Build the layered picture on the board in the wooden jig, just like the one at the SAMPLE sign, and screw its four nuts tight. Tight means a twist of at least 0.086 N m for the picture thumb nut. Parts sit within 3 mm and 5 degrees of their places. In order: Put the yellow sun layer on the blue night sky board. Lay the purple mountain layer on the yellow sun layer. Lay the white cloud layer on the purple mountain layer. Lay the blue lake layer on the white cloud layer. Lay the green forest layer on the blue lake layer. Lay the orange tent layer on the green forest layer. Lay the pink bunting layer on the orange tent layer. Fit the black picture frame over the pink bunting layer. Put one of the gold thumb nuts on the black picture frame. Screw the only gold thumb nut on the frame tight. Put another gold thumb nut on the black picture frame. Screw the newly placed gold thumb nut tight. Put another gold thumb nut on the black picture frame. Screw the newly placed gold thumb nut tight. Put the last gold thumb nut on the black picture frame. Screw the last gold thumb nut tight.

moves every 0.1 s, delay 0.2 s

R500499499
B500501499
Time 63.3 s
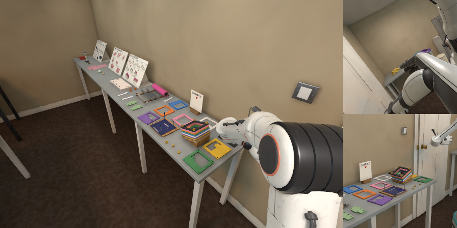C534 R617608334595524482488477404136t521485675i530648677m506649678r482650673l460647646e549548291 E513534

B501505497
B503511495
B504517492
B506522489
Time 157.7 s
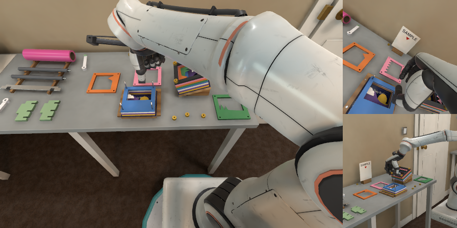C555 R482604370496600498517502598010t525545654i525589656m509562605r486557594l470556585e544529254 E500554

R555482491499522498500
R555488491499523498500
R556494491499523497500
R553503492499522497500
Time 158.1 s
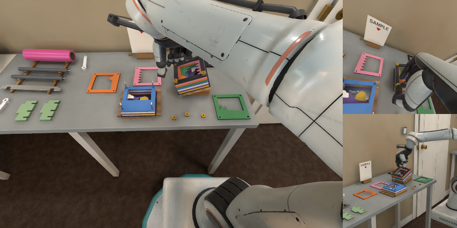C555 R503597367495600500545502589010t525545654i525589656m509562605r486557594l470556585e548530245 E500554

R548508492499520497500
R536510494499515497500
R526509496499511498500
R525511496500510498500
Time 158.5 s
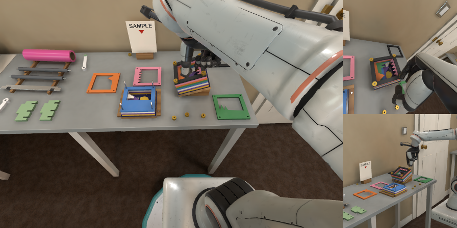C555 R525598363496600500572502569010t525545654i525589656m509562605r486557594l470556585e547531241 E500554

R530514495500512498500
R539517493499516498500
R547521492499520498500
R551523492500521498500
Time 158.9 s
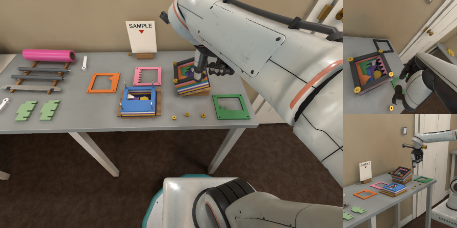C555 R536603361497600501582502557010t525545654i525589656m509562605r486557594l470556585e545531240 E500554

R552523492500522498500
R552523491499522498500
R551523491499521498500
R546526492500519498500
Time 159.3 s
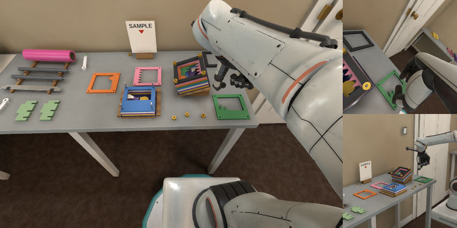C555 R561614357498600500597502525010t525545654i525589656m509562605r486557594l470556585e540530243 E500554

R537529494500515498500
R522527496499509497500
R509521499499504498500
R502511499
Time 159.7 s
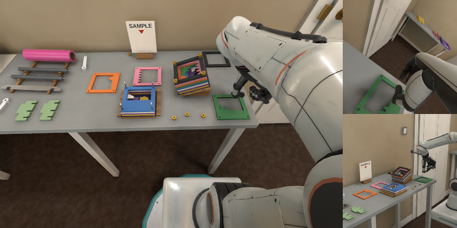C555 R577626354499600500600501503010t525545654i525589656m509562605r486557594l470556585e538529250 E500554

hold
R500500500
hold
R500501500
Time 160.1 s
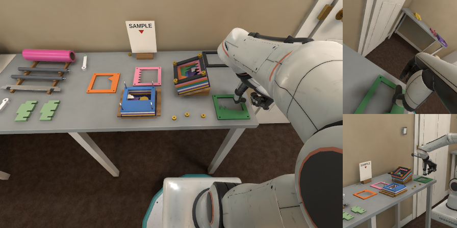C555 R577629354499600499600501501010t525545654i525589656m509562605r486557594l470556585e538529252 E500554

R499507501501500499500
R499514502
R500518501
R500517501
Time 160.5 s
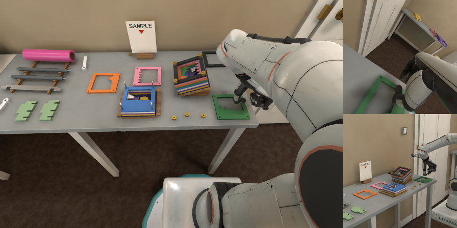C555 R577631355500600500600500501010t525545654i525589656m509562605r486557594l470556585e539529254 E500554

R500513500
R500509499
hold
R500503500i500500501
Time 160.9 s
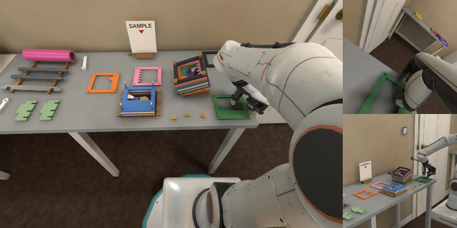C555 R577638355501600500600499501009t524545654i525588655m509562605r486557594l470556585e539529257 E500554

Rt500501500
Rt500504499i500497500m500500497r500501497l500500497
Rt501507498i501495499m500500495r500500496l501500496
Rt501510497i501491497r500500496l501501496
R500501499t501509497i501492497m500500495r500500496l501501496
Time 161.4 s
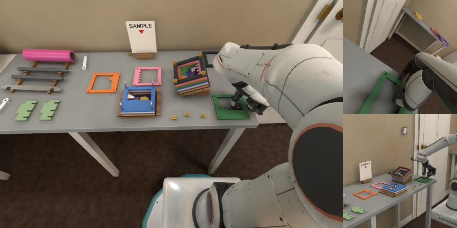C555 R577638355501600501600499501004t525548653i525586655m509562602r486557591l470556582e539529257 E500554

R500495499t500508498i501493498m500500496r500500496
R500489499i501492497m500500496r500501496l501501497
R500479499500499500500t501509497i502491497m500500496r500501496l500501497
R498472498500498500500t501510496i502490497m500500496r499501496l500501497
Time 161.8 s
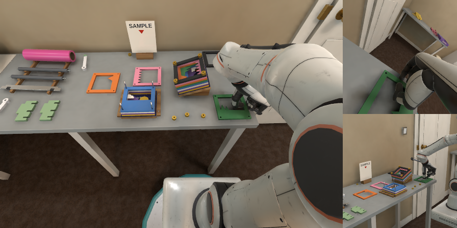C555 R577635355501600500600499502000t525551654i526583655m509562596r486558586l470557577e539529256 E500554

R488467491500495500500i502490496m500500496r499501496l500501497
R476465483500491500500t501511495i501489495m500501496r499501497l500501497
R466469482500487500500
R460474486500484500500t501512495i502489495m500502498r500502498
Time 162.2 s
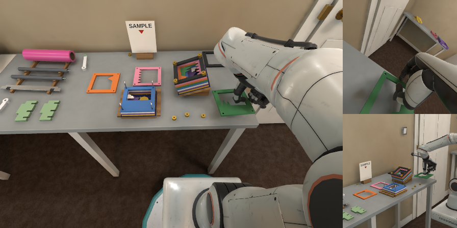C555 R572623351501600501600499509000t525551654i526583656m509562591r486559581l469559574e539530243 E500554

R454481494499482501500
R451488501499482502500
R449491504499484502500
R448491504499486502500
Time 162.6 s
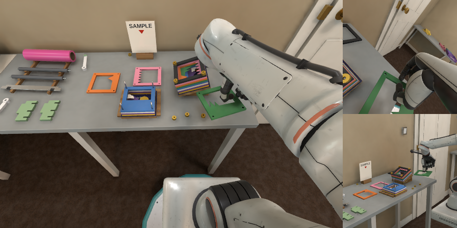C555 R549613348502600502593498537001t525551655i526583656m509564589r486560580l469559573e546534232 E500554

R448493505500491502500
R448494505
R448496504500502502500
R447497504500507502500
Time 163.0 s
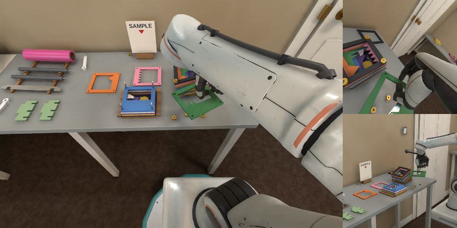C555 R527610350502600503589497546001t525551655i526583656m509564589r486560580l469559573e551532239 E500554

R447499504499513502500
R447500504499516503500
R448501504500517502500
R448501504500517502500
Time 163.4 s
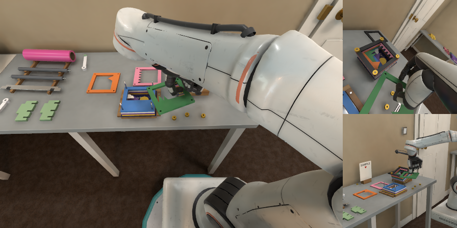C555 R507609351501600503595498530001t525552655i526583656m509564589r486560580l469559573e542529257 E500554

R451502504500516502500
R458504503499514502500
R473510502499510502500
R488514501
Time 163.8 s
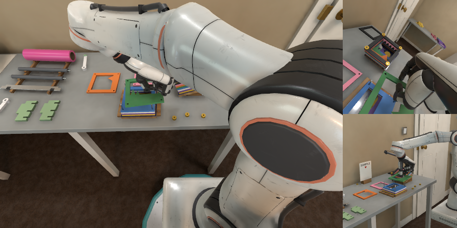C555 R484610353502600503600498504001t525551655i526583656m509564589r486560580l469559573e526531273 E500554

R498509500500501501500
hold
hold
R500500500500500501500
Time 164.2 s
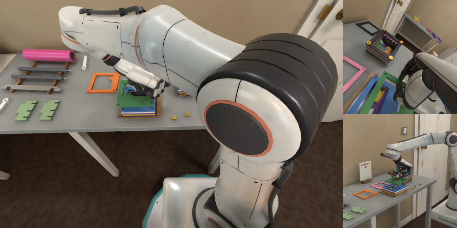C555 R482613353501600503600498502001t525551655i526583656m509564589r486560580l469559573e522532276 E500554

hold
hold
R501500505500501501500
R500502511501502501500
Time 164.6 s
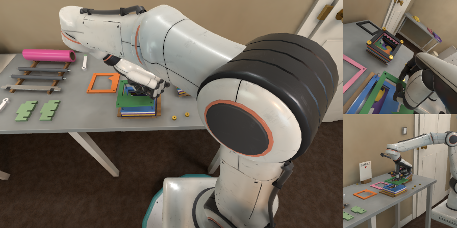C555 R482613353501600503600499502001t525551655i526583656m509564589r486560580l469559573e523532276 E500554

R500504511
R500504508500501501500
R501502504
hold
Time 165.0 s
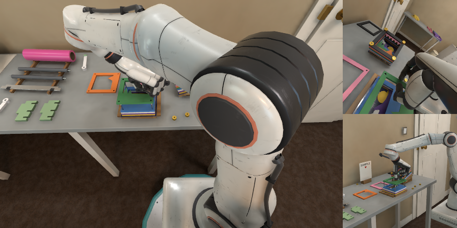C555 R482615358500600504600500499001t525551655i526583656m509564589r486560580l469559573e521533279 E500554

hold
R500501499501500499500
R500502499
R500504499
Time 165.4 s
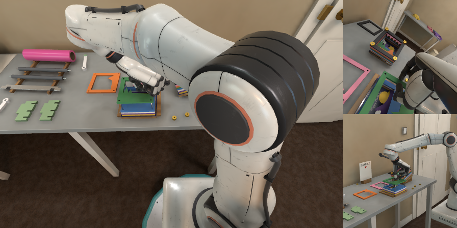C555 R482616358500600504600500499001t525551655i526583656m509564589r486560580l469559573e520533279 E500554

R501504499
R501506499
R501506500
R501504500
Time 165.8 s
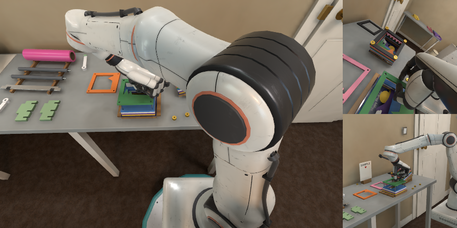C555 R482618358501600504600500499001t525552655i526583656m509564589r486560580l469559573e520533279 E500554

hold
hold
hold
R501503499
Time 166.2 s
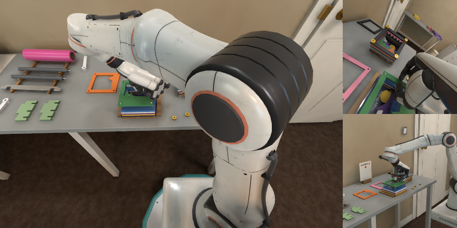C555 R482619358501600504600500499001t525552655i526583656m509564589r486560580l469559573e520533279 E500554

R501508499
R501512500
R501513500
R502511500
R501507499t501509496i501491496r500501499
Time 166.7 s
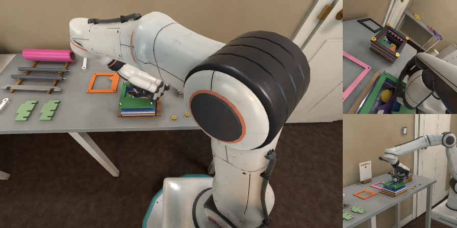C555 R482623358501600504600499499001t525552655i526583656m509564589r486560580l469559573e519533280 E500554

R501503500t500503499i500497499
Rt500499500i500501500r500499500
Rr500499500
Rt500498500i500502500
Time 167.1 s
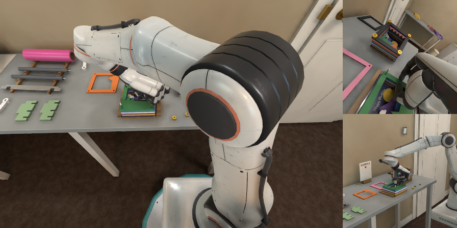C555 R482626358501600504600499499001t524551655i525583657m509564589r486561579l469559572e519534281 E500554

Rt500497500i500503500
hold
Rt500498500i500501500m500499503r500500502l500499502
Rm500499508r500499502l501497504
Rm500499508r500498508l501498507
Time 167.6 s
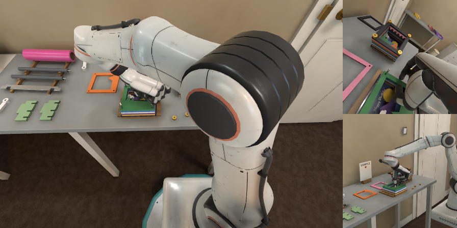C555 R482626358501600504600500499007t524548655i525587657m509564589r486560580l469559573e519534281 E500554

Rm500500509r500499506l501499505
Rm499499508r500499504
Rm500500503r500500503l500500502
R501498499t500498500i499502500m500500503l500500502
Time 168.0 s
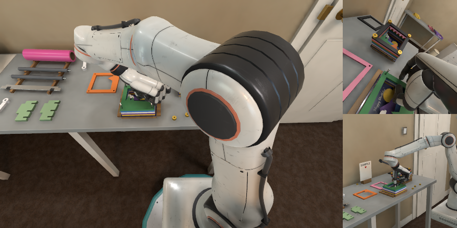C555 R482626358501600504600500499006t524547655i525587657m509562601r486558587l470556579e519534281 E500554

R501490499m500500503r500500503l500500502
R500479500r499500503l500500502
R497466502500498500500r499500503l500500502
R493459507500494500500r500500503l501500502
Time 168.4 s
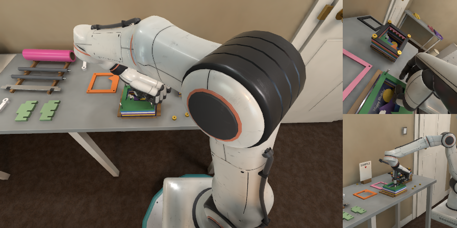C555 R482622358500600504600500499009t524545655i525589657m509562605r486558591l469556582e519533280 E500554

R482467515499485500500
R473481523499478499500l501499501
R468490527500475499500
R467492527500475500500
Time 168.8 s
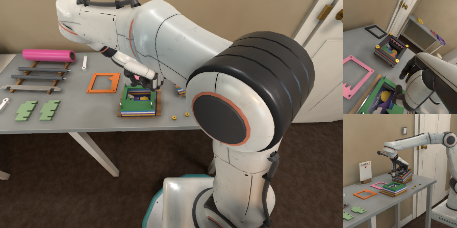C555 R474608364500600503598499520009t524545655i525589657m509562605r486558594l470556584e517534280 E500554

R468495527500474501500
R468498527501474501500
R468502526501475501500
R470506524501477501500
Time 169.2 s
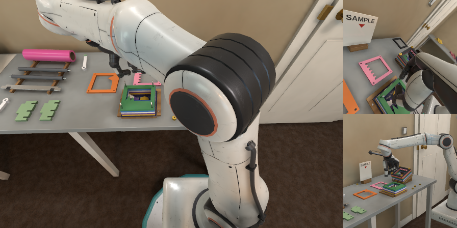C555 R462606375500600501586499551009t524545655i525589657m509562605r486557594l470555585e512536284 E500554

R477506518501482502500
R483506514501486502500
R482507515501485502500
R477511519501482501500
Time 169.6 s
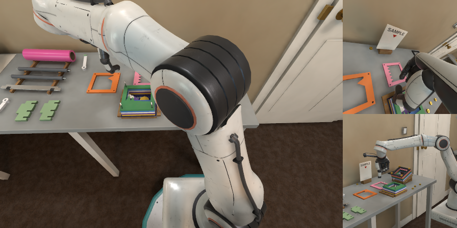C555 R449609385500600500565500576009t524545655i525589657m509562605r486557594l470555585e509539287 E500554

R472513523501478501500
R469515525501476501500
R468515526501475501500
R468516526501475502500
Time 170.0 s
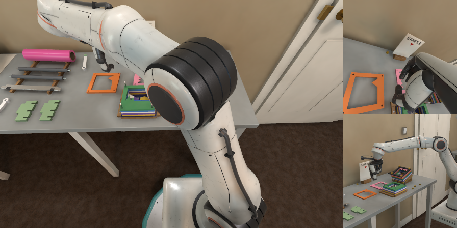C555 R438614395501600500537500593009t524545655i525589657m509562605r486557594l470555585e505542292 E500554

R471520524501477502500
R475524521501480502500
R485523512502488502500
R494519505502495502500
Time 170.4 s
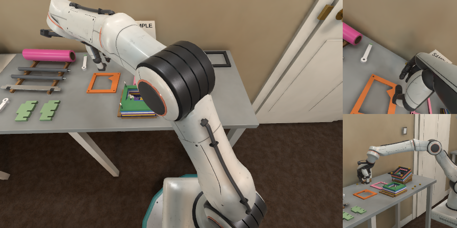C555 R425623406502600499504501600009t524545655i525589657m509562605r486557594l470555585e500548300 E500554

R499510500
hold
hold
R499507498
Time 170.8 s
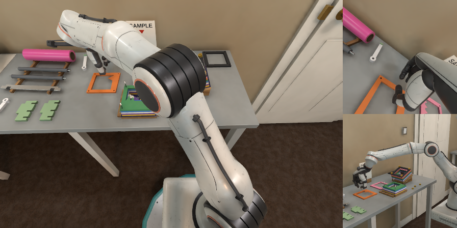C555 R423629407500600500499500600009t524545655i525589657m509562605r486557594l470555585e500549301 E500554

R498514497500501501500
R499517497
R500515498
R500512498
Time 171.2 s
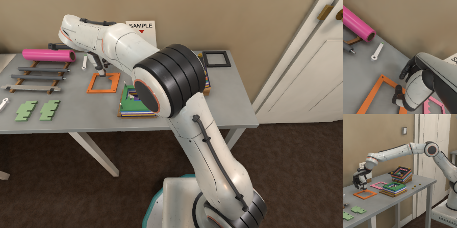C555 R422633407500600500500500600009t524545655i525589657m509562605r486557594l470555585e499550301 E500554

R501508499
R501503499
hold
hold
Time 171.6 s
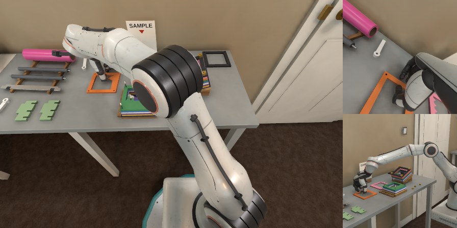C555 R422638407499600500500500600009t524545655i525588656m509562605r486557594l470555585e498550301 E500554

Rt500505500i500496501
hold
Ri500496501
Rt500503500i500495500
hold
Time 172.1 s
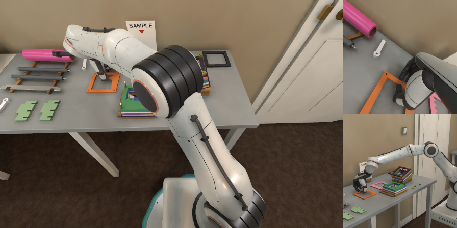C555 R422638407499600501500499600003t524549655i525585656m509562605r486557594l470555585e498550301 E500554

Rt500498499i500499500
Rt501503497i501497498m500500498r500500498l500500498
Rt501508496i501493496m500499495r500500496l501500496
Rt502511496i502491496r500500496
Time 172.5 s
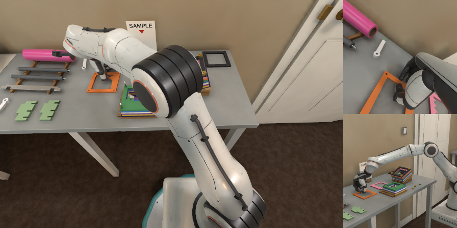C555 R422638407499600500500500600002t524549654i526583656m509562605r486557594l470555584e498550301 E500554

Rt501510496m500500495r500500496l501501496
R501497499t501510496i501490496m500500495r500500496l501501496
R501492499t501510496i501490496m500500496r500500496
R502481499t501511496m500500496r499501496l500501497
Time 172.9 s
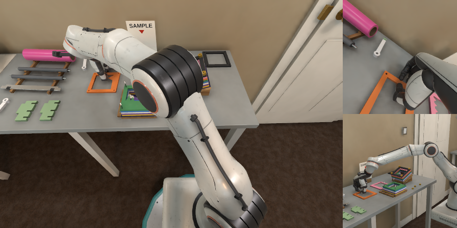C555 R422638406499600500500500600000t525551654i526583655m509562599r486557589l470556579e498550301 E500554

R503470500500501500500i502490495m500500496r499501496l500501497
R510463503500506500500t501511495m500500496r500501496l500501497
R521460507500515500500m500501496r500501496l500501497
R530462505500521501500
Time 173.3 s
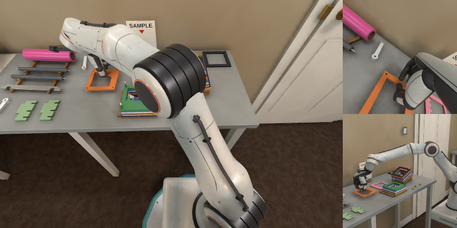C555 R424627407499600500504500600000t524551655i526582656m509562592r486558583l470558575e500548300 E500554

R534468497499524500500m500502498r499502498l500501499
R535478485499525500500
R535487472500526499500
R536493463500526499500r500502499
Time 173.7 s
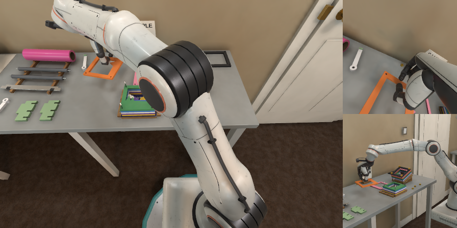C555 R436614407497600501533500594001t524551654i526582656m509563589r486559580l469559573e503546298 E500554

R535495459499526499500
R535496459498525498500
R536497458498526498500
R536497458498526499500
